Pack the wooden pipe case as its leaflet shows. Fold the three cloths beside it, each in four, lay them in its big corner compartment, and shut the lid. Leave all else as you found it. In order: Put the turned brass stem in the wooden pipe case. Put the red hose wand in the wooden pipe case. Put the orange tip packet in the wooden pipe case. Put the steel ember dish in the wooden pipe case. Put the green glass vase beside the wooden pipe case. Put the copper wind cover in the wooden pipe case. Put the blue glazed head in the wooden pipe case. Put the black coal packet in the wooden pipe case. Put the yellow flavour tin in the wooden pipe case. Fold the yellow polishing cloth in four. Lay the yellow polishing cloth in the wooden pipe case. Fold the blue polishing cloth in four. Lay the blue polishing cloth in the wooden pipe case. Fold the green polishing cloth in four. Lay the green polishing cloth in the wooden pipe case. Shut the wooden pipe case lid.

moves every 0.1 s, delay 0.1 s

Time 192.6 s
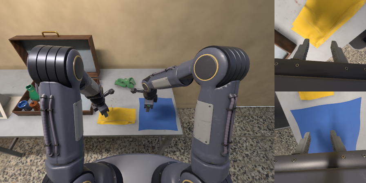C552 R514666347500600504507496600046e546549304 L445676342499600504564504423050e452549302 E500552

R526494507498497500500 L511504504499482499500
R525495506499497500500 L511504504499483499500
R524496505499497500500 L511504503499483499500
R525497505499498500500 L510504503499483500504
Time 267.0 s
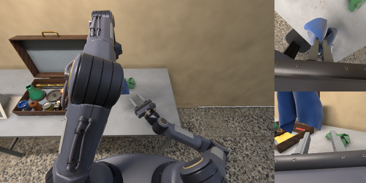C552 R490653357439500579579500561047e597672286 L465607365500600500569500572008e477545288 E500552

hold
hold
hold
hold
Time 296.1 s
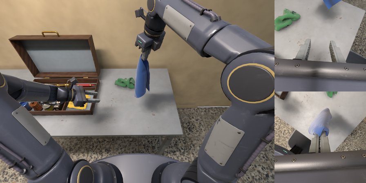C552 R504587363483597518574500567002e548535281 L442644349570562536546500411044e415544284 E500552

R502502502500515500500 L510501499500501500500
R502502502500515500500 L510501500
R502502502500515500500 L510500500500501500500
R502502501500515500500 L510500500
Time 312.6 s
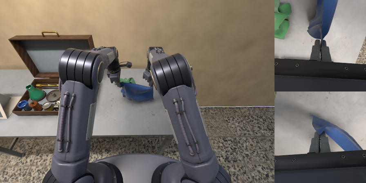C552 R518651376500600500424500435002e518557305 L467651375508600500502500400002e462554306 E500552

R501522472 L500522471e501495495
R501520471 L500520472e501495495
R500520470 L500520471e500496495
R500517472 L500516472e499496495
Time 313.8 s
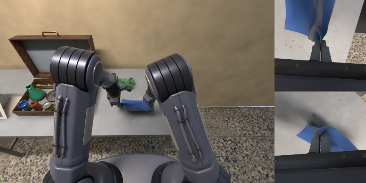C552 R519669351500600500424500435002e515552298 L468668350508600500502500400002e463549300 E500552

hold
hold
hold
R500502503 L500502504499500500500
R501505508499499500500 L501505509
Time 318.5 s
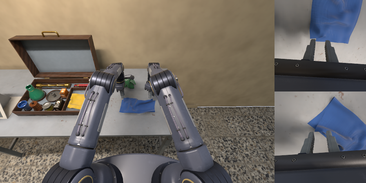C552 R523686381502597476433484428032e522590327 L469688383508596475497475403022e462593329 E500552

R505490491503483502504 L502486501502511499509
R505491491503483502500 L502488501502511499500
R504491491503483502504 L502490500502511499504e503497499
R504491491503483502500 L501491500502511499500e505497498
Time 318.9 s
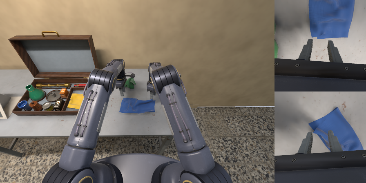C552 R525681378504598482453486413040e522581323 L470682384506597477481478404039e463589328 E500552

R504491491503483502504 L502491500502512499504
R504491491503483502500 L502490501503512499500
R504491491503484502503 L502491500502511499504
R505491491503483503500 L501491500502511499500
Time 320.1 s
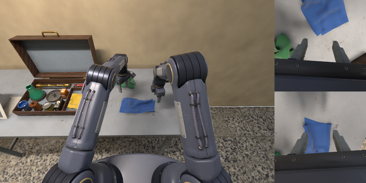C552 R529672368502600498523498403058e531559312 L472672386501599484438488423058e464581325 E500552

R502495495502491501503 L501494500502506499503
R501496496501493501500 L501495500501504499500
R501497497500496501500 L501497499500503500500
R501498498500498500500 L500498499500502500500
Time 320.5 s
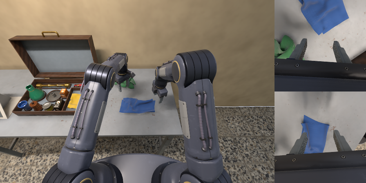C552 R530670366500600500535500406061e535556310 L472670387501599486431490428061e464579324 E500552

hold
hold
hold
R497500498501497500500 L502501498500502500500
R494502497501494500500 L504502498500504499500
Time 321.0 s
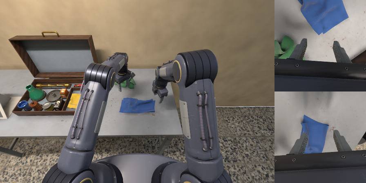C552 R530670366500600500536500407061e535556310 L473670387501599486431490429061e464579324 E500552

R491503496502490499500 L507504497500506499500
R488505495502487499500 L509505497500508499500
R486505494502485498500 L512506497499511498500
R485506493503484498503 L513506497499512498503
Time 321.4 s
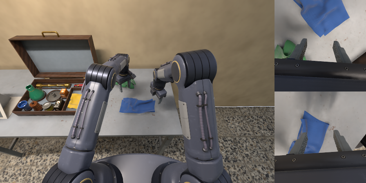C552 R527671365501600502547502412061e533556309 L475672386500599485425491434061e465580324 E500552

R484506493503483498500 L513507497499512498500
R483506494503483499500 L513506496499512498500
R484506494503482498500 L513506496499512498500
R484506494503482498504 L513506497499511498500
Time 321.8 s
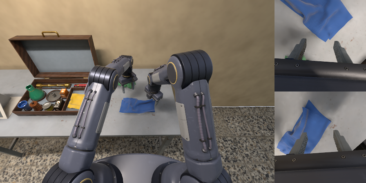C552 R521674363502600507567503426061e530556309 L480675385501599483415492448064e466583325 E500552

R484506493502483498500 L513507497499511497500
R484506494502483498500 L512507497500512497500
R483506494503483498500 L512507496500512498500
R484506494503483499500 L513506496499511498503
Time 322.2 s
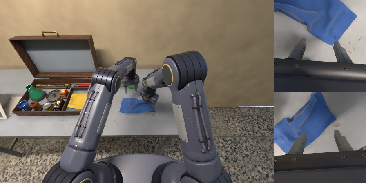C552 R514677360503599511584503445065e527556308 L486678385501598482407495464064e468586326 E500552

R484506493503483499500 L514506496499512498500
R484506494503483498503 L513507497499512498504
R483506493503482498500 L513508496499512498500
R483507493503482498500 L512510495499511498500e509513500
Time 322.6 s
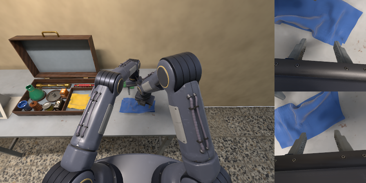C552 R506680358502599516595503470065e522557307 L492681384501598480402497482068e471591327 E500552

R484509494502483498500 L513515493500511498500
R484511496502484498500 L512519491500510498500
R486517500502486499500 L508522489500506499500
R489524503502489499500 L505523488500503499500
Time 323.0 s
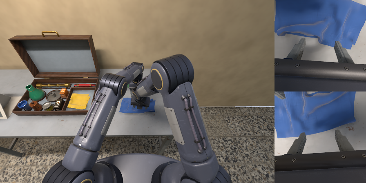C552 R501683356501598519600501491068e519559308 L496686381500598480400499495068e474594326 E500552

R494526506 L502520490
R497523507501498500500 L501515492
R499518506 L501511493
R500513505 L501508494
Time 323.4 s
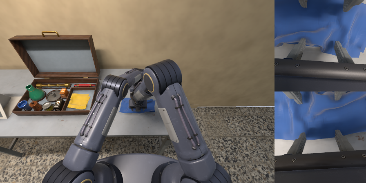C552 R497694358500598521600500502068e515567312 L498695378501598480400500498068e475596327 E500552

R500506502 L500504497
R500502500
hold
hold
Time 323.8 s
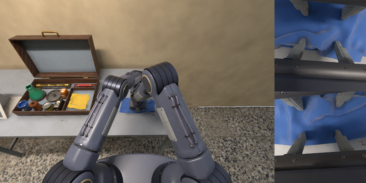C552 R497697360499598521600500502068e514571314 L498697377501598480400500498068e475597327 E500552

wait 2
R500500499 L500501498
R500501499 L500502498
R500502500 L500503498
R501502500 L500503498
R500502500 L500503498
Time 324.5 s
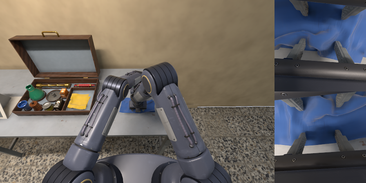C552 R497698360499598521600500502068e514571314 L498698376500598480400500498068e475597327 E500552

R500502500 L500503498
R500502500 L500504498
R500503500
R500503500 L500503498
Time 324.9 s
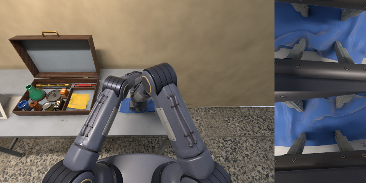C552 R497699360499598521600500502068e514572315 L498699377501598480400500498068e475598327 E500552

R501503499500500500494 L500503498499500500494
R501503499
hold
R501502499
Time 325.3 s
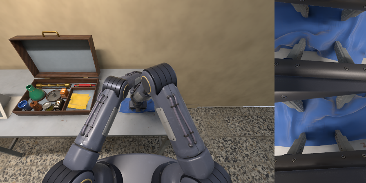C552 R497699361499598521600500502068e514572315 L498699377501598480400500498066e475598327 E500552

R501502499500500500495 L499502498500500500495
hold
R500502498500500500495 L499503498500500500495
hold
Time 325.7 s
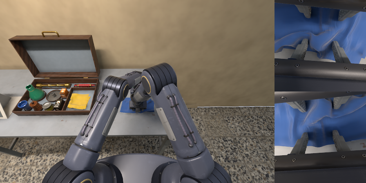C552 R497699361499598521600500502057e514572315 L498699377501598480400500498057e475598327 E500552

R500503498500500500495 L500502498500500501494
hold
R501503499499500500494 L500503498499500500496
R501502499
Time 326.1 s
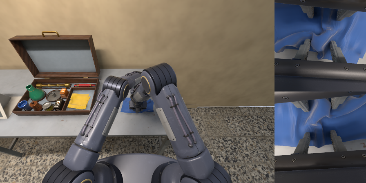C552 R497699361499598522600500502047e514572315 L498699377500598480400500498046e475598327 E500552

R501502498500500500495 L499502498500500500494
hold
R500503498500500500495 L499503498500500500495
hold
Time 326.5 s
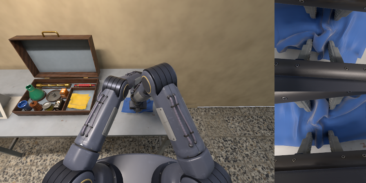C552 R497699361499598521600500502037e514572315 L498699377501598480400500498037e475598327 E500552

R500503498500500500495 L499503498499500501495
hold
R501502498500500500495 L499503498500500500494
L499503498500500500500
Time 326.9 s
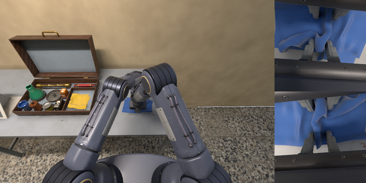C552 R497699361499598522600500502027e514572315 L498699377500598479400500498027e475598327 E500552

R501503499499500500494 L499502498500500500495
hold
R501503499500500500492 L499503498500500500491
R500502498500500500492 L499503498499500501491
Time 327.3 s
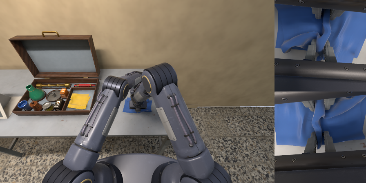C552 R497699361499598521600501502011e514572316 L498699377501598480400500498012e475598327 E500552

R500502498500500500495 L499503498499500501495
R501503499500500500495 L499503498500500500495
R501503498
hold
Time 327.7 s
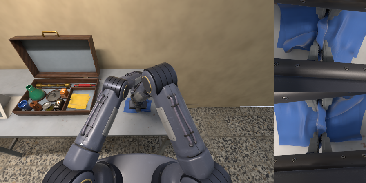C552 R497699361499598521600501502007e514572316 L498699377501598480400500498008e475598327 E500552

hold
L499502498
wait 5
R501499498 L499499498
R501494498 L499494498
R500487499 L500487499
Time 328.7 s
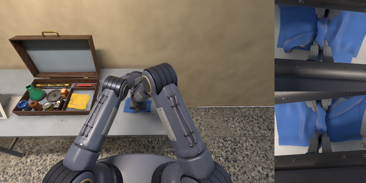C552 R497699360499598521600501502006e515571315 L498699376501598480400500498008e475597327 E500552

R500481498 L500481499
R500478498 L500477499
R500477499 L500476499
R500478499 L500477499
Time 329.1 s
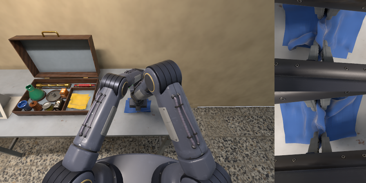C552 R497692360499598521600501502006e516567313 L498692376501598480400500498008e474592326 E500552

R500480499 L500480499
R500483499 L500483499
R500486499 L500486499
R500490499 L500489499
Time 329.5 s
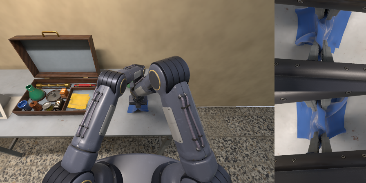C552 R497683360499598521600501502006e520560309 L498683376501598480400500498008e473586324 E500552

R500493499 L500493498
L500496499
R500498499
hold
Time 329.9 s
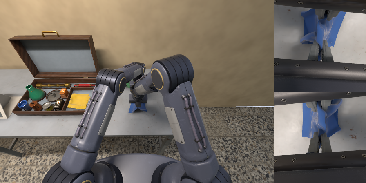C552 R497681360499598521600501502006e520559308 L498681376501598480400500498008e473585324 E500552

hold
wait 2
R500494498 L499494498500499500500
R500488497500499500500 L499488497
R499480496500497499500 L498479496500498500500
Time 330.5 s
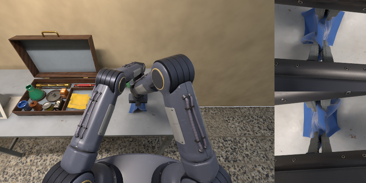C552 R497680360499598521600501502006e520559308 L498680376501598479400500497008e473584323 E500552

R499475495500496499500 L497474495500497500500
R498470494500494500500 L495469494500494500500
R497470492500492500500 L494470492500492500500e497478490
R496473490500490500500 L491473489500490501500
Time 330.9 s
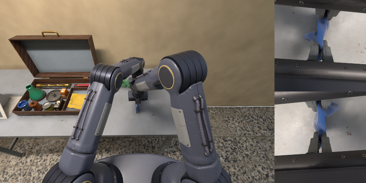C552 R497667358498598521599500511006e526551302 L496667374503598480401500489008e470574319 E500552

R496480488499488499500 L489479486500489501500
R495485488500487500500 L487484485499487500500
R494489488500487500500 L488489486500487500500
R494492488500487500500 L487493486500487500500
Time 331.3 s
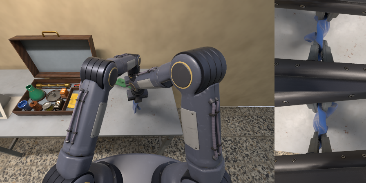C552 R495661354495598520597500526005e530547299 L492661369505598480403500475008e468567316 E500552

R495494488500487500500 L488494486500487500500
R495495488500487500500 L487495485499486500500
R494495488500487500500 L487495485500487500500
R493495488500487500500 L487495485500487500500
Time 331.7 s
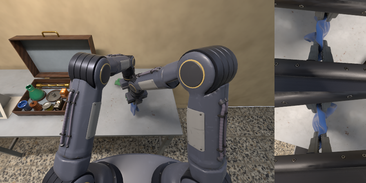C552 R493659349491598519590500543005e534545297 L487659363509598481410500456007e464560311 E500552

R494496488500487500500 L488495485500487500500
R494497487500486500500 L488496484500487500500
R494497488500487500500 L487497484500487500500
R493497487500487500500 L487497483500487500500
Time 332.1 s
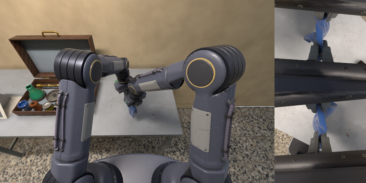C552 R490658345488598517580500560005e537544297 L482658357512598483420500441007e460554307 E500552

R492498487500487500500 L487497482500487500500e496488487
R492498487500487500500 L487497482500487501500e496488487
R492498487500487500500 L487498481500487501500e494489487
R493498486500487500490 L487498481500487500500e492489487
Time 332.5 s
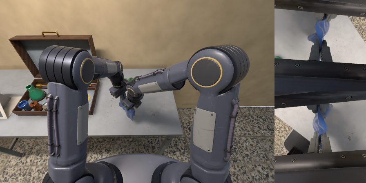C552 R487657340485598514568500574005e539544297 L477657350515598486433500426005e458548301 E500552

R492499486500487500500 L488499480500487500500
R492498486500487500500 L488499480500487500490
R491499486500487500500 L487499481500487500500
R491499486500487500500 L487498481500487500500
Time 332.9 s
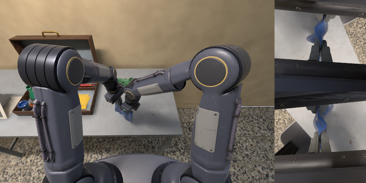C552 R484657335483598511553500585004e540544297 L471657343517598489448500415004e454543295 E500552

R491499486500487500500 L487499480500487500500
R491499486500486500500 L487499479499487500500
R490499485500486500500 L487499478499486500500
R490499485499487500500 L486499479500486500500
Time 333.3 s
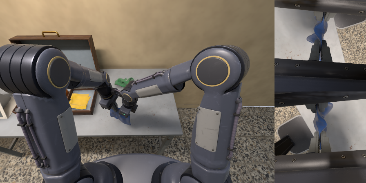C552 R480656329481598508535499594004e541544298 L466656335520598492464500407004e450540289 E500552

R489499484500487500500 L486499478500487501500
R488500485500487500500 L486499477500487501500
R488500485500487500500 L487499477500487500500e493493482
R489499486500488500500 L487499479500488500500e493494483
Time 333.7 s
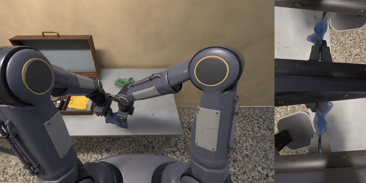C552 R475656323480598504518500598004e540545299 L460656326520598496483500401004e446536282 E500552

R490499487500489500500 L488499481500489500500e493495486
R491499489500491500500 L491499484500491500500
R493500491500493500500 L493500487500493500500
R495500492500495501500 L495500490500495501500
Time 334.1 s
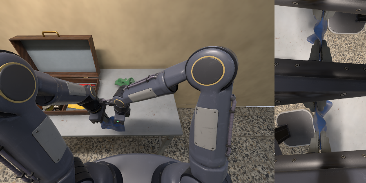C552 R471656318480598501502500600004e538546300 L456656318521598500498500400004e442534275 E500552

R497499494500496501500 L496499493500496501500
L498499496
R500499499500499500500
hold
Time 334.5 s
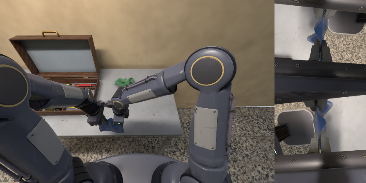C552 R470656317479598500499500600004e538547300 L454656317520598500502500400004e441533273 E500552

hold
hold
B500501500
B502507500
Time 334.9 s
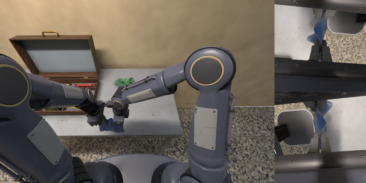C552 R470656317479598500498500600004e538547301 L454656317520598500502500400004e441533273 E500552

B505518500
B508531500
L497500500500500499500 B511542500
B514550500
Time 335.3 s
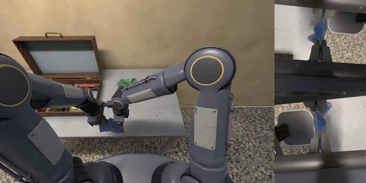C552 R470656317479598500498500600004e539547300 L454656317520598500502500400004e443533273 E500552

B516557500
R500500499 B517563500
B517565500
B517565501
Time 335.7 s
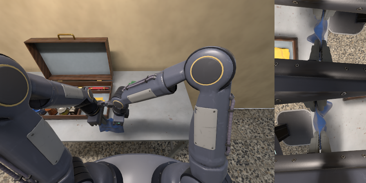C552 R470656317479598500499500600004e542547300 L455656317521598500502500400004e445533272 E500552

B517566501
B516561500
B515555500
B513548500
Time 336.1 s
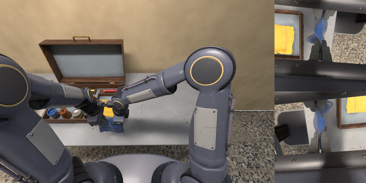C552 R470656317479598500498500600004e542547300 L455656317521598500502500400004e445533272 E500552

B510537500
B507527500
B504515500
hold
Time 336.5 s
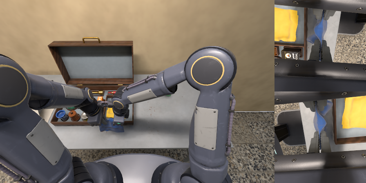C552 R471656317479598500499500600004e540547300 L455656316521598500502500400004e443533273 E500552

hold
hold
hold
hold
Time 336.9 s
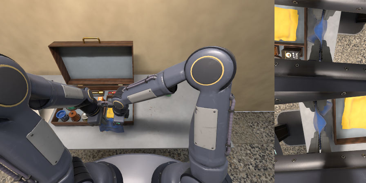C552 R470656317479598500498500600004e538547301 L454656317520598500502500400004e441533273 E500552

hold
hold
hold
R503503502 L502503502
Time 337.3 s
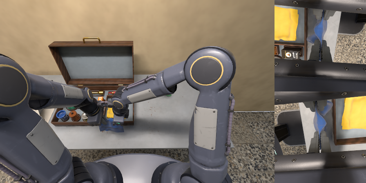C552 R470656317479598500498500600004e538547301 L454656317521598500502500400004e441533273 E500552

R504508507 L504508506
R506514512 L506514512
R507517516 L507517516
R507518521 L506518521
